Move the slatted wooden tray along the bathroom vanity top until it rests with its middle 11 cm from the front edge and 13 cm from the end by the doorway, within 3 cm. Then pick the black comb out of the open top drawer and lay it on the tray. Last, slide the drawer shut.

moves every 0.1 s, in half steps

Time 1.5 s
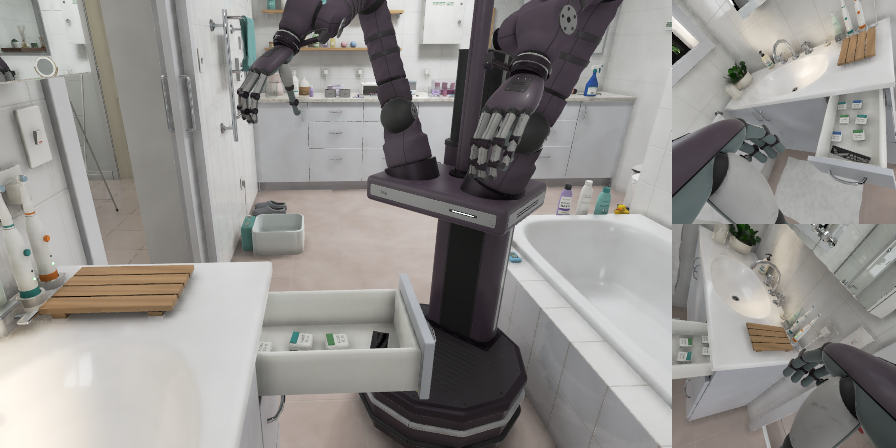C523 R465538504500600500433500426114t515476637i521609641m504609641r487610636l472611618e525469606 L570549432500600500567500574114t515524637i521391641m504391641r487390636l472389618e649469516

R501498502 L501498502
Rt500499500i500502499
Rt500493496i500509495m500505497r500502499l500501500
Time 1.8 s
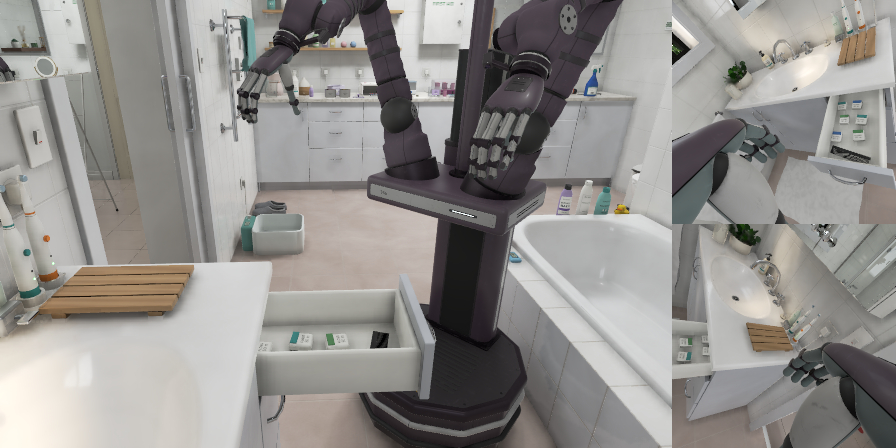C523 R465538504500600500433500426114t515475637i521610640m504610640r487610636l472611618e525469606 L570549432500600500567500574114t515524637i521391641m504391641r487390636l472389618e649469516

Rt500484491i500517489m500514492r500510495l499506497
Rt500480486i500518487m500516489r500518488l498513491
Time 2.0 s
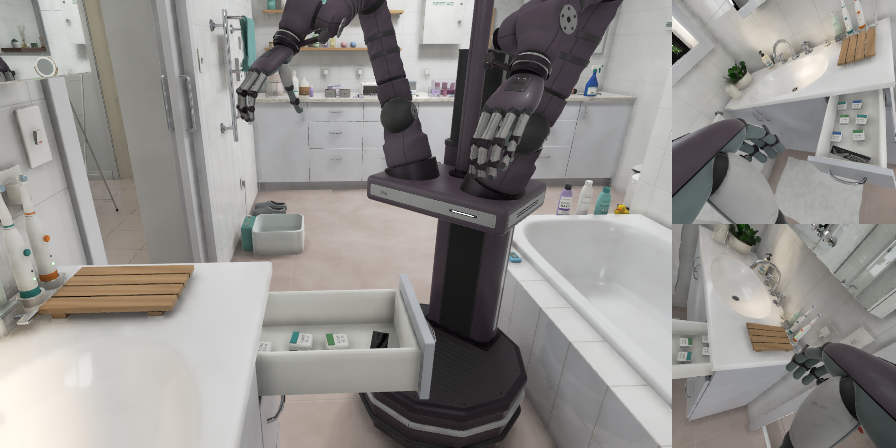C523 R465538504500600500433500426114t515465631i521621633m504618635r487616633l471614616e525469606 L570549432500600500567500574114t515524637i521391641m504391641r487390636l472389618e649469516

Rt500485488i500516488m500517487r500519486l498517487
Rt500491492m500512491l498517486
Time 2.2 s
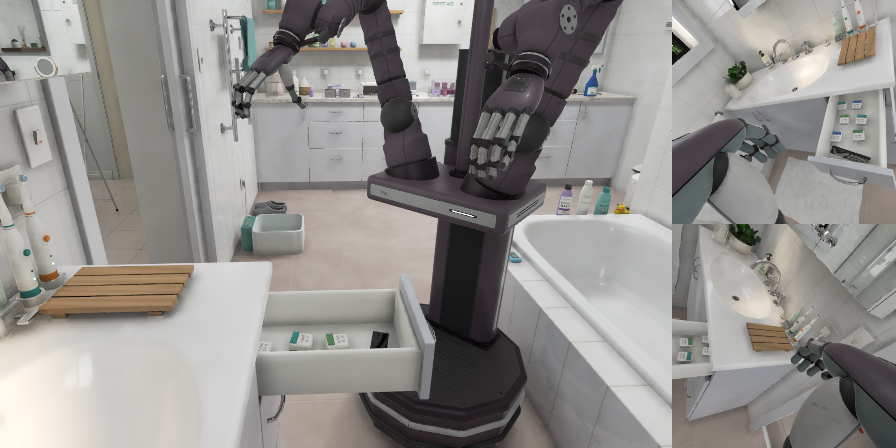C523 R465538504500600500433500426114t515454623i521631626m504629627r487629623l470626608e525469605 L570549432500600500567500574114t515524637i521391641m504391641r487390636l472389618e649469516

Rt500496496m500508494r500508494
Rt500498498i500501499
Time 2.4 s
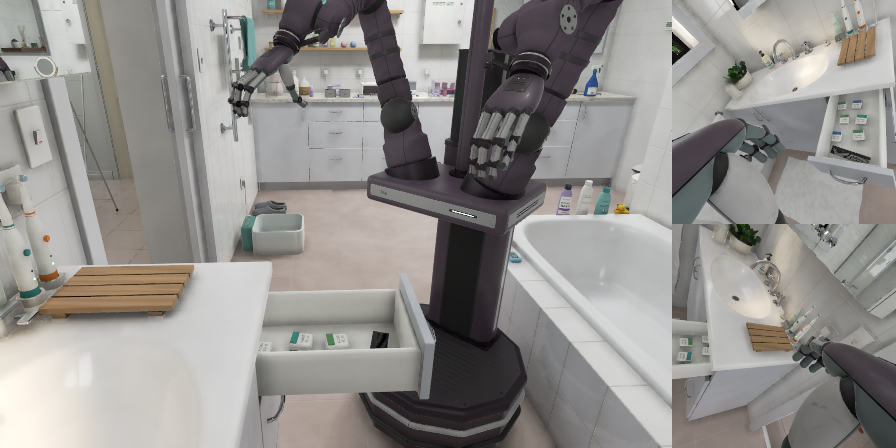C523 R465538504500600500433500426114t515453621i521634624m504633624r487633620l469633601e525469605 L570549432500600500567500574114t515524637i521391641m504391641r487390636l472389618e649469516

Rm500501499r500502498
R499502496500498500500t499499499l500501499
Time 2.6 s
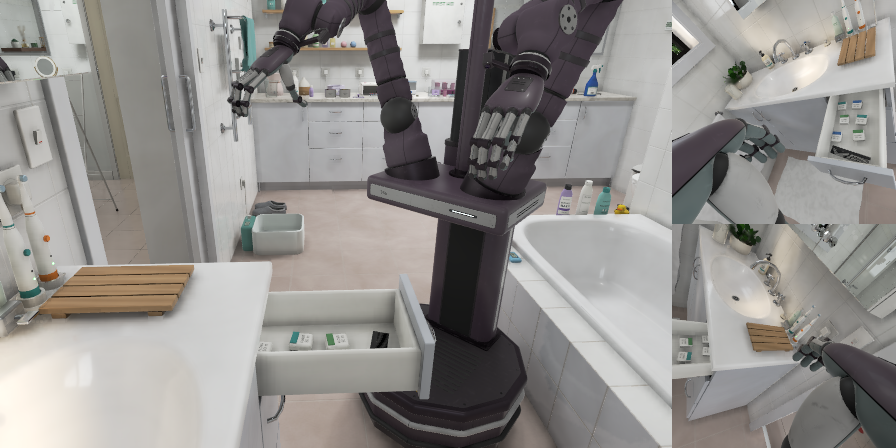C523 R465538504500600500433500426114t515452621i521634624m504634623r487634619l469633601e525469605 L570549432500600500567500574114t515524637i521391641m504391641r487390636l472389618e649469516

R494508487500496503500t500500499
R485520468501490504500
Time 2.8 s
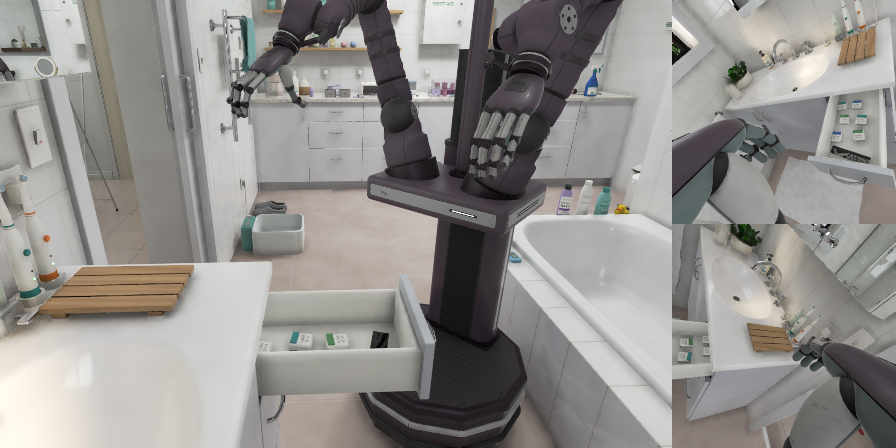C523 R465539503500600500434500425114t515452620i521634624m504634623r487634619l469634600e525469605 L570549432500600500567500574114t515524637i521391641m504391641r487390636l472389618e649469516

R473532444502484509500
R463546422503478510500
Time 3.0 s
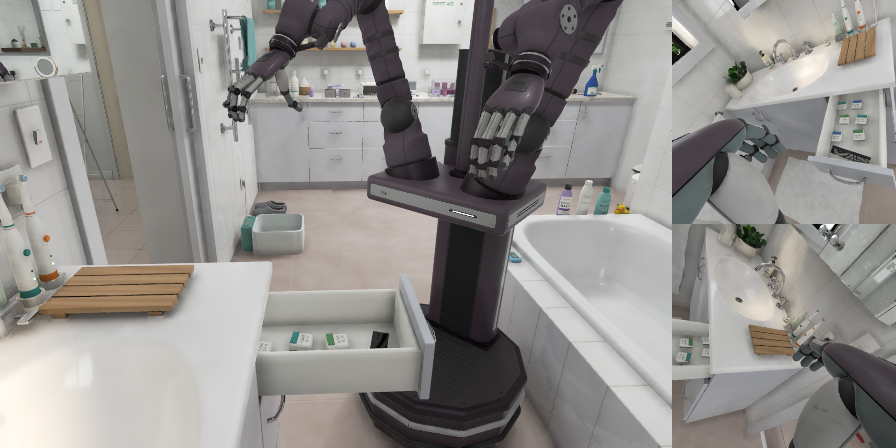C523 R462541499498600501437499422114t515452620i521634624m504634623r487634619l469634600e523469602 L570549432500600500567500574114t515524637i521391641m504391641r487390636l472389618e649469516

R455558403506474513500
R450564394504470515500
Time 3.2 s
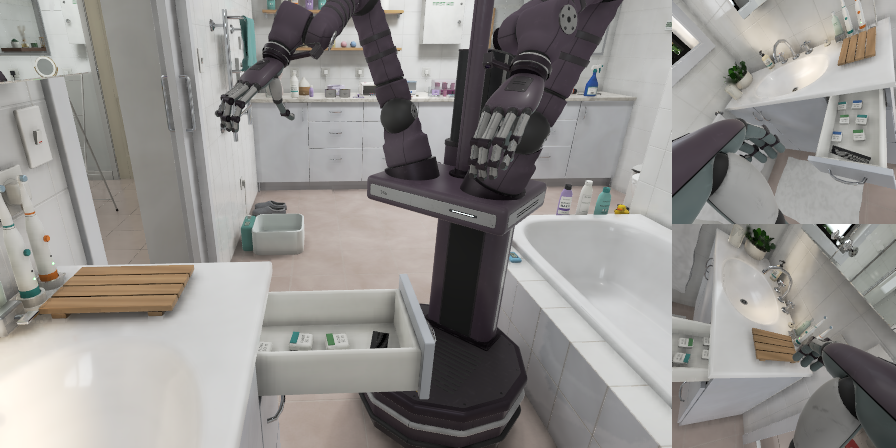C523 R459546491494600502443499418114t515452620i521634624m504634623r487634619l469634600e519469595 L570549432500600500567500574114t515524637i521391641m504391641r487390636l472389618e649469516

R448568388505468516500
R447568386503468516500
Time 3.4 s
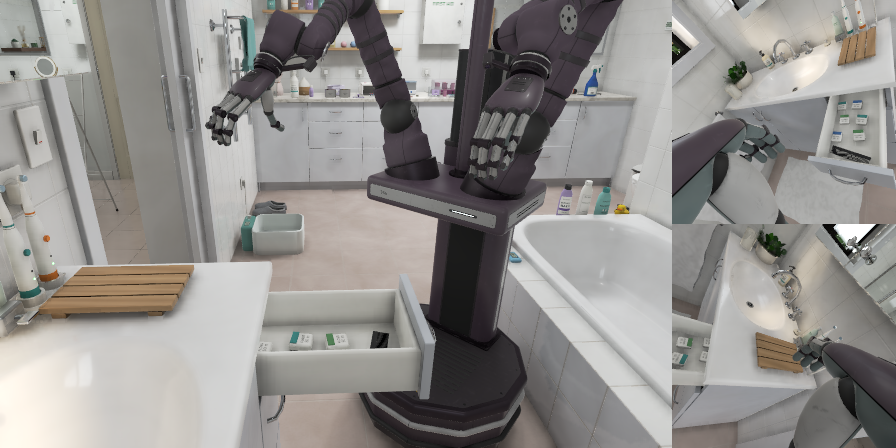C523 R454551482490599503450498414114t515452620i521634624m504634623r487634619l469634600e514471586 L570549432500600500567500574114t515524637i521391641m504391641r487390636l472389618e649469516

R446568385504468517500
R446568385503466516500
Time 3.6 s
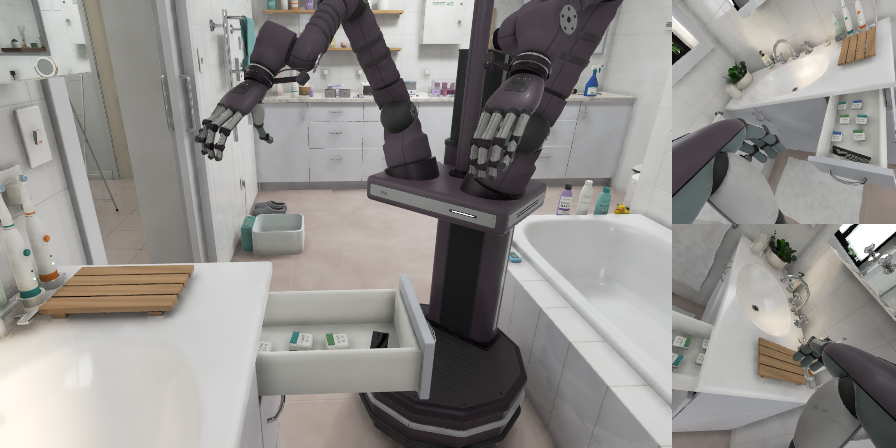C523 R450556473486599504457497410114t515452620i521634624m504634623r487634619l469634600e510474577 L570549432500600500567500574114t515524637i521391641m504391641r487390636l472389618e649469516

R447568386504466517500
R445568387503466516500
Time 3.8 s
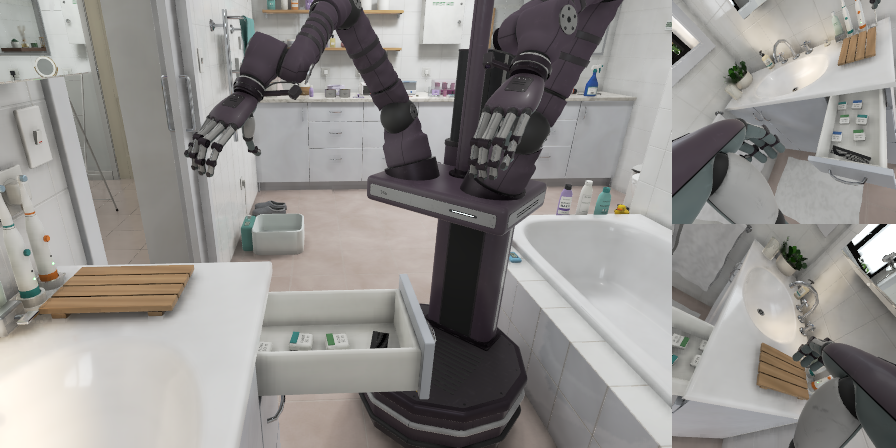C523 R446562464482598503466497406114t515452620i521634624m504634623r487634619l469634600e505479569 L570549432500600500567500574114t515524637i521391641m504391641r487390636l472389618e650469516

R445568387504468517500
R444568386503468516500
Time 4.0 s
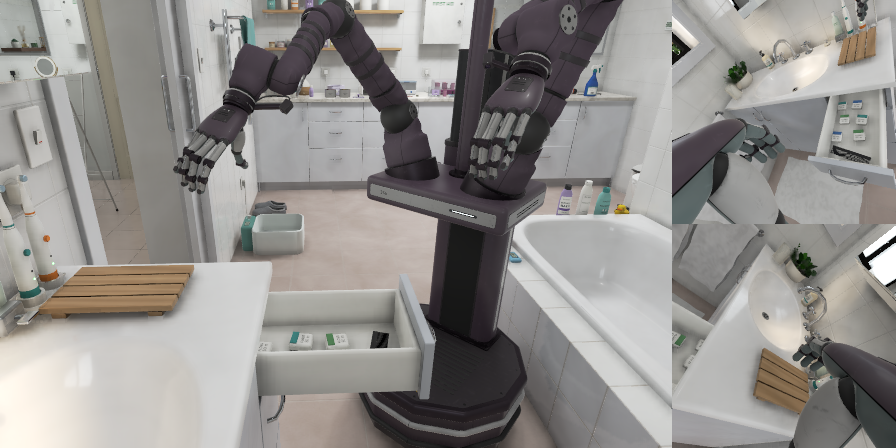C523 R441567456477597503474497403114t515452620i521634624m504634623r487634619l469634600e500485561 L570549432500600500567500574114t515524637i521391641m504391641r487390636l472389618e650469516

R446568385504468517500
R446570385503468516500
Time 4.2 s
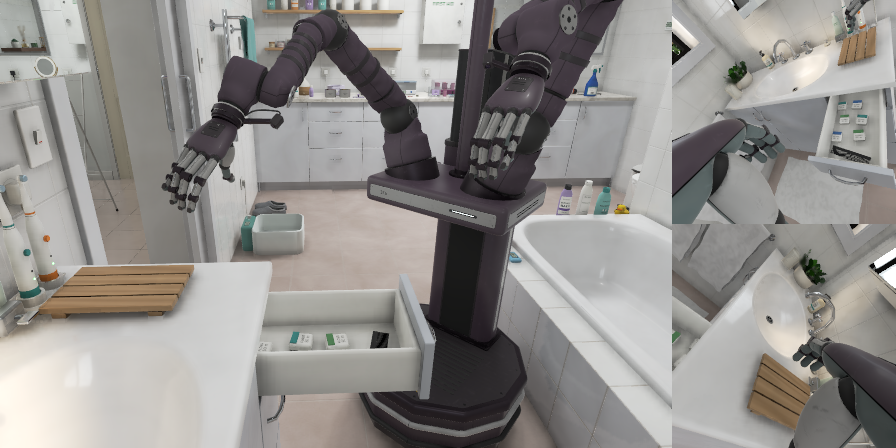C523 R437572447473596502483497402114t515452620i521634624m504634623r487634619l469634600e496492553 L570549432500600500567500574114t515524637i521391641m504391641r487390636l472389618e650469516

R445570387503468516500
R446576392503468516500
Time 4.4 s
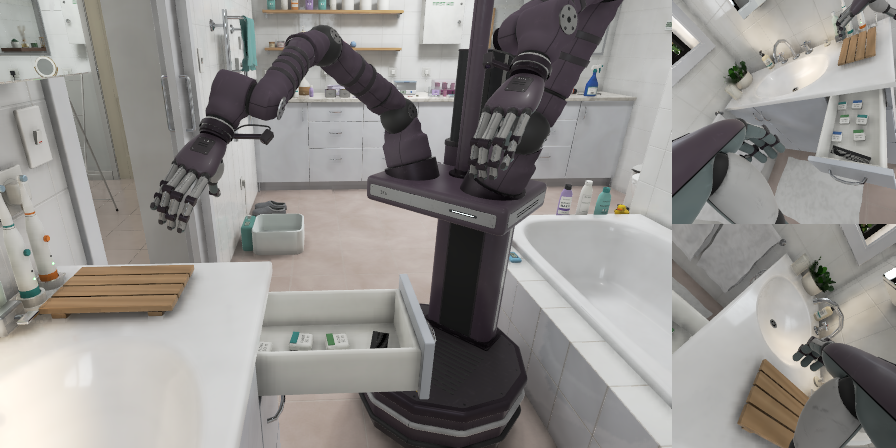C523 R433578437469595501491498400114t515452620i521634624m504634623r487634619l469634600e492501546 L570549432500600500567500574114t515524637i521391641m504391641r487390636l472389618e650469516

R449582398504468517500
R454590408504472515500
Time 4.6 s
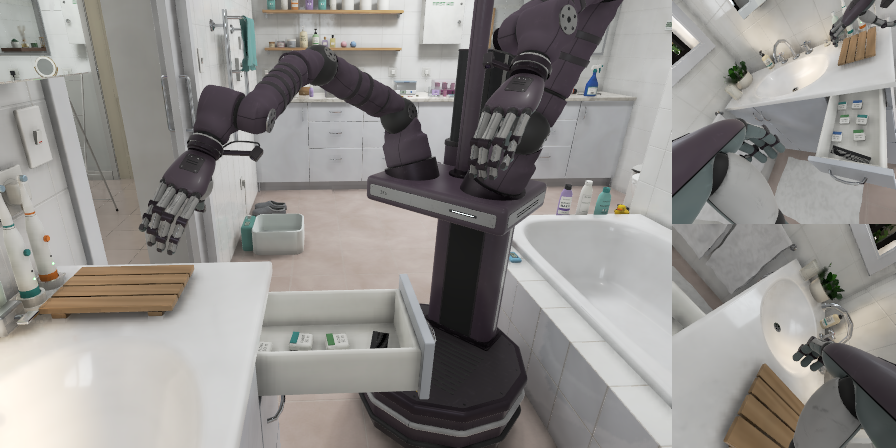C523 R429584429465594499500499400114t515452620i521634624m504634623r487634619l469634600e489513538 L570549432500600500567500574114t515524637i521391641m504391641r487390636l472389618e650469516

R461594426
R470586447
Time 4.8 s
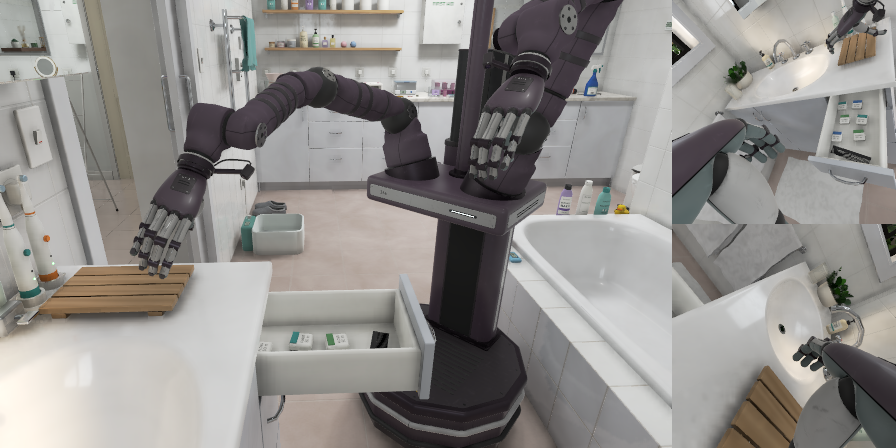C523 R426591423463593498505500400114t515452620i521634624m504634623r487634619l469634600e489526531 L570549432500600500567500574114t515524637i521391641m504391641r487390636l472389618e650469516

R481570469
R489546486
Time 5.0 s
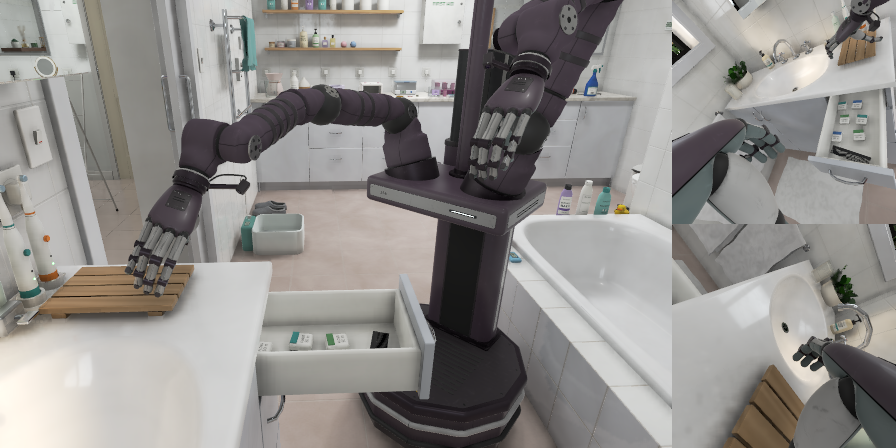C523 R424596420463593498506500400114t515452620i521634624m504634623r487634619l469634600e491536525 L570549432500600500567500574114t515524637i521391641m504391641r487390636l472389618e650469516

hold
hold
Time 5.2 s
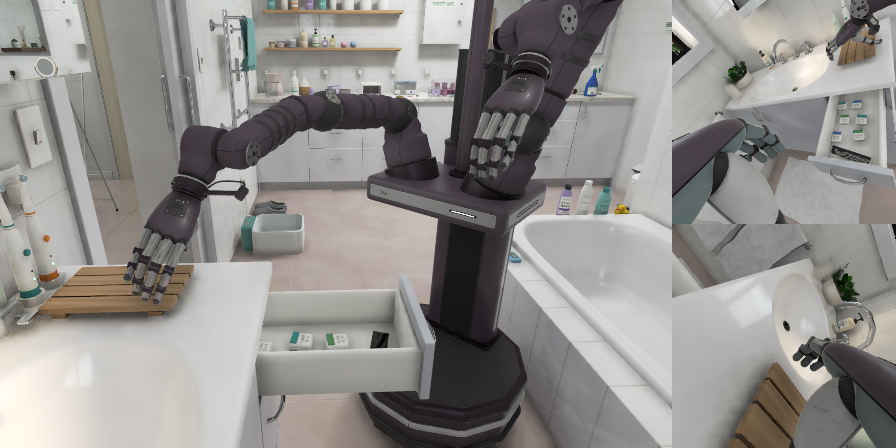C523 R424599420463593498506500400114t515452620i521634624m504634623r487634619l469634600e493539523 L570549432500600500567500574114t515524637i521391641m504391641r487390636l472389618e650469516

R501502502
hold
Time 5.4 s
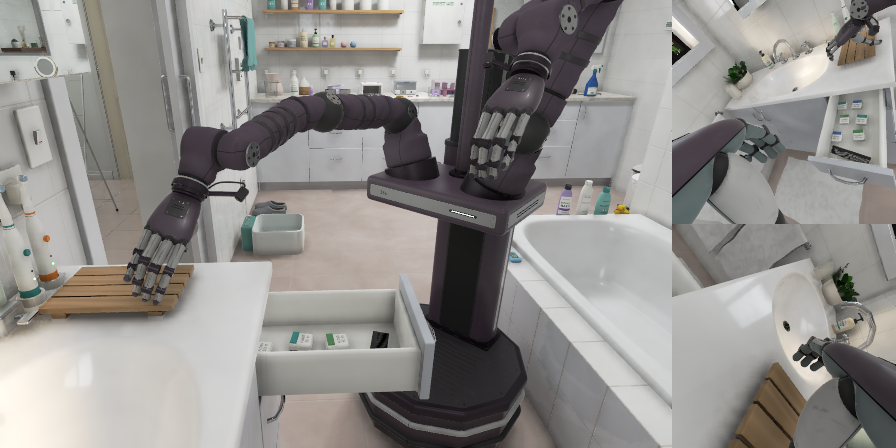C523 R424599420463593498506500400114t515452620i521634624m504634623r487634619l469634600e493540523 L570549432500600500567500574114t515524637i521391641m504391641r487390636l472389618e650469516

hold
hold
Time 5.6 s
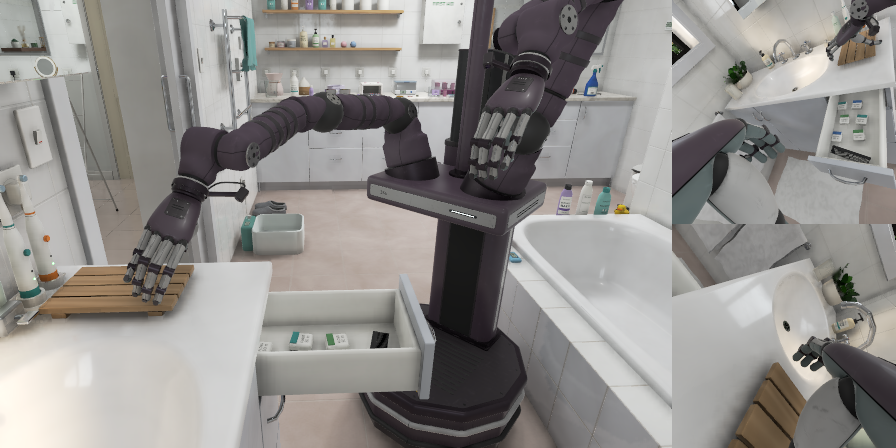C523 R424599420463593498506500400114t515452620i521634624m504634623r487634619l469634600e493540523 L570549432500600500567500574114t515524637i521391641m504391641r487390636l472389618e650469516

hold
hold
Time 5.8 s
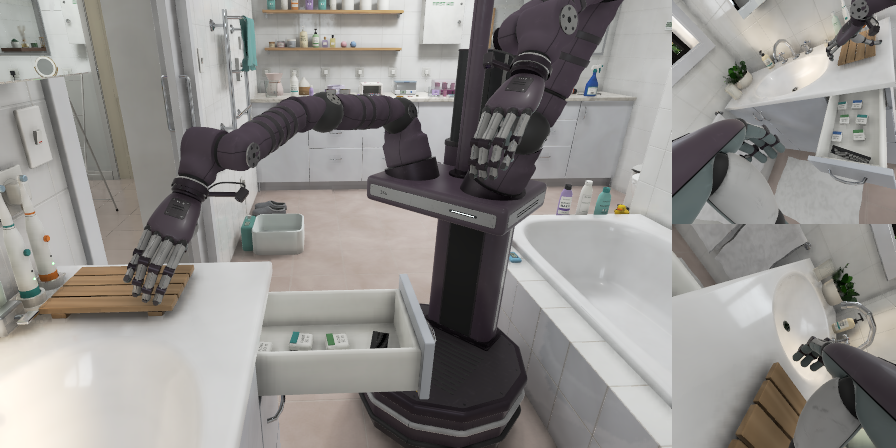C523 R424599420463593498506500400114t515452620i521634624m504634623r487634619l469634600e493540523 L570549432500600500567500574114t515524637i521391641m504391641r487390636l472389618e650469516

R502496506
hold
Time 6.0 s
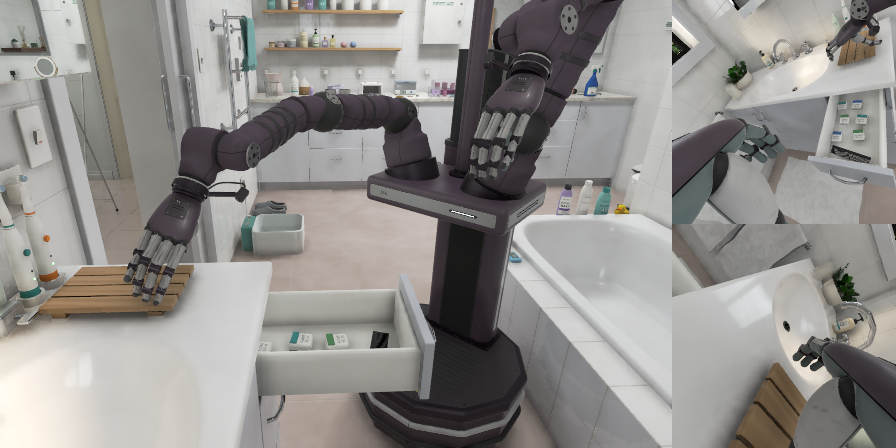C523 R424599420462593498506500400114t515452620i521634624m504634623r487634619l469634600e493540523 L570549432500600500567500574114t515524637i521391641m504391641r487390636l472389618e650469516

hold
hold
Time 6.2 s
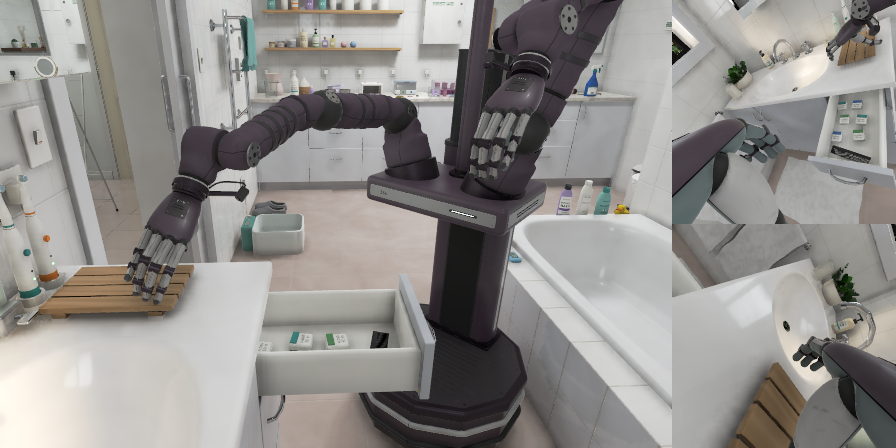C523 R424599420463593498506500400114t515452620i521634624m504634623r487634619l469634600e492539524 L570549432500600500567500574114t515524637i521391641m504391641r487390636l472389618e650469516

hold
R503502503t500500501i500498501m500498501r500499501l500498502
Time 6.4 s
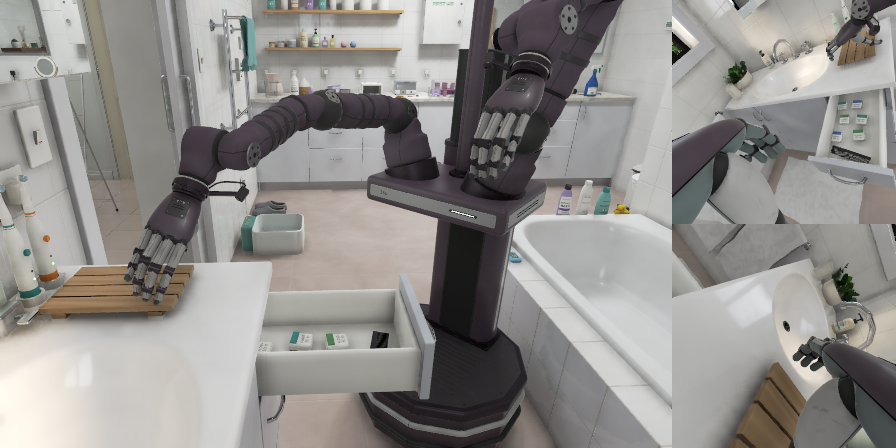C523 R424599420463593498506500400114t515452620i521634624m504634623r487634619l469634600e492539524 L570549432500600500567500574114t515524637i521391641m504391641r487390636l472389618e650469516

R503522503t500509509i500487510m500487510r500488510l502488511
R503544503t500512511
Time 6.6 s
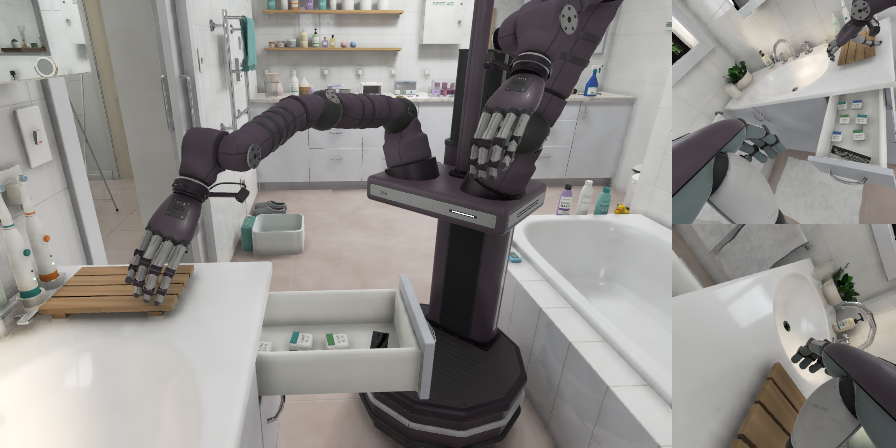C523 R424600420463593498506500400114t515456625i521627629m504627629r487628624l470627606e492539524 L570549432500600500567500574114t515524637i521391641m504391641r487390636l472389618e650469516

R501546504t500510508i500488509m500488509r500488509l502489509
R500532503t500505504
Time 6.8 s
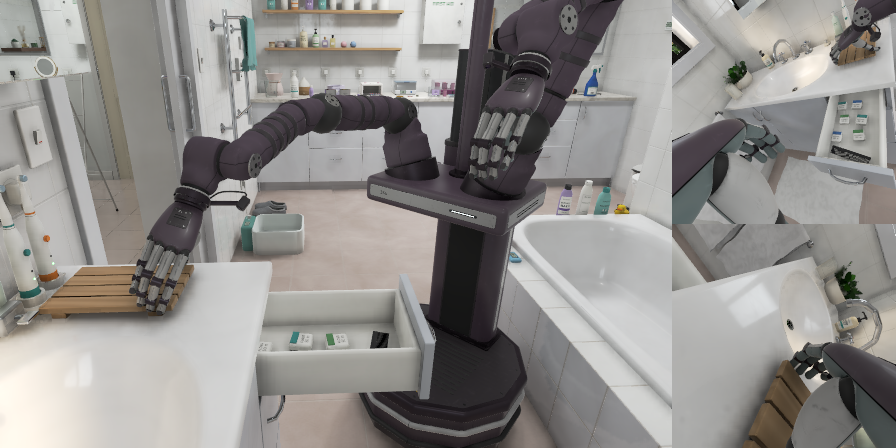C523 R424604420462593498506500400114t514461629i521622633m504622634r487621629l471621611e492541523 L570549432500600500567500574114t515524637i521391641m504391641r487390636l472389618e650469516

Rt501500500i500499500m501500500r500494504l501495504
R503510503t502498497i500497500m500499499
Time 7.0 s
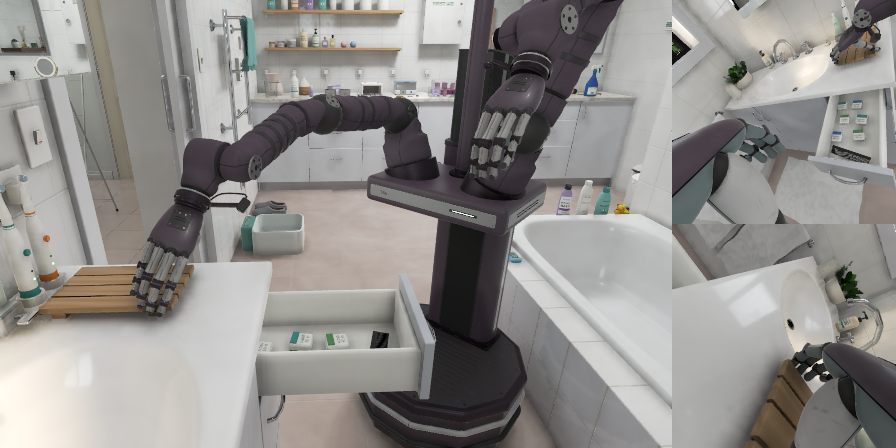C523 R424604420462593498506500400114t514461629i521622633m504622634r487618631l471619613e492541523 L570549432500600500567500574114t515524637i521391641m504391641r487390636l472389618e650469516

R508506504t502504501i500493502m500496500
R517504502t502508504i500491503m500495501
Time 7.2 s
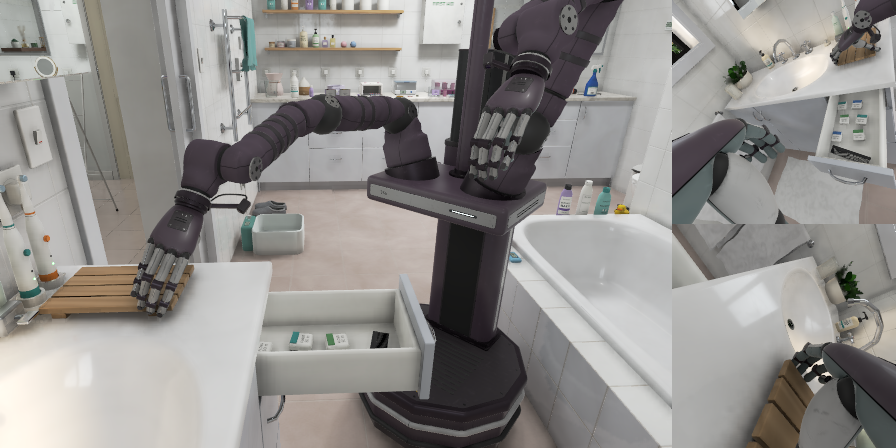C523 R424605420462593498506500400114t514460627i521620633m504621633r487618632l471617614e492541523 L570549432500600500567500574114t515524637i521391641m504391641r487390636l472389618e650469516

R534502504t501508505i500493502
R553502506t502512506i500489504m500492503r501497501l500496502
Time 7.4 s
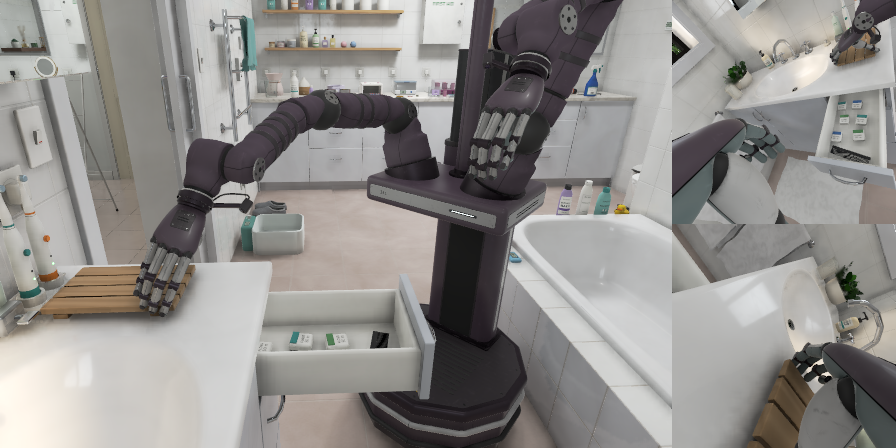C523 R426604420462592498506500400114t513464630i521622633m504622633r487619632l471617615e491539525 L570549432500600500567500574114t515524637i521391641m504391641r487390636l472389618e650469516

R575504504t503510505i500487505m500490503r501496501
R590504507i500485505r501495501
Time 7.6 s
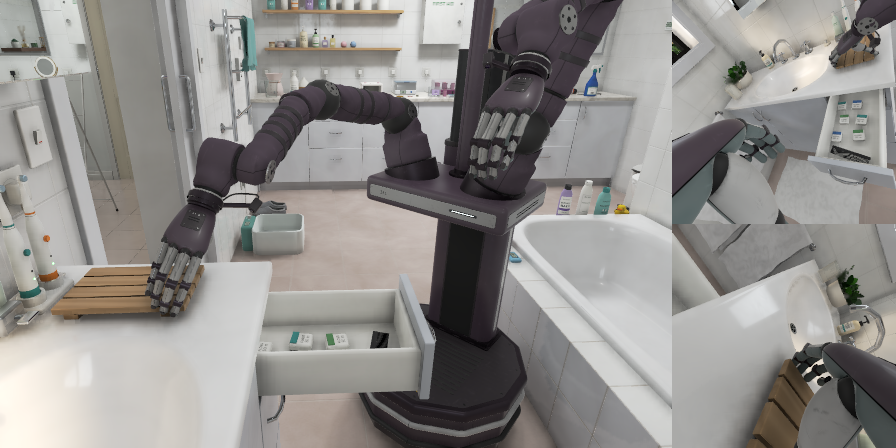C523 R431604420462592498506500400114t514465631i521622634m504622634r487618632l471613617e491533526 L570549432500600500567500574114t515524637i521391641m504391641r487390636l472389618e650469516

R602504508t503508504m500488503e529410507
R607504509e544412501
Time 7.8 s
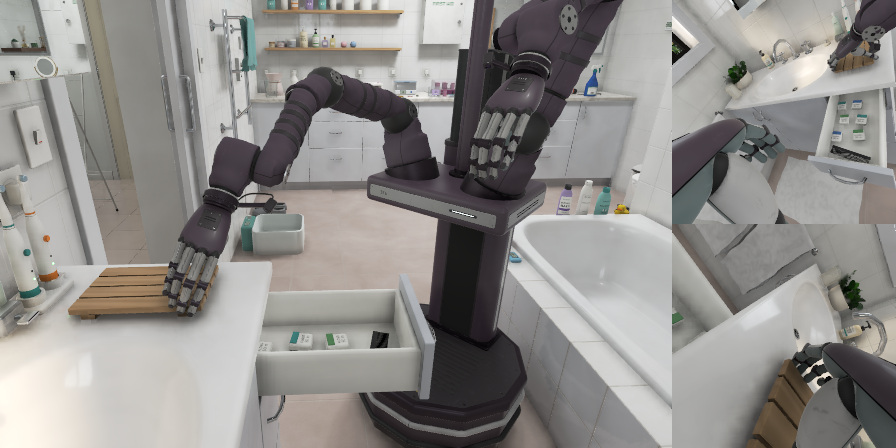C523 R439604420462592498506500400114t514465631i521622634m504622634r487617632l471613617e493525527 L570549432500600500567500574114t515524637i521391641m504391641r487390636l472389618e650469516

R607504509r501499500e556420493
R606506507e568428486
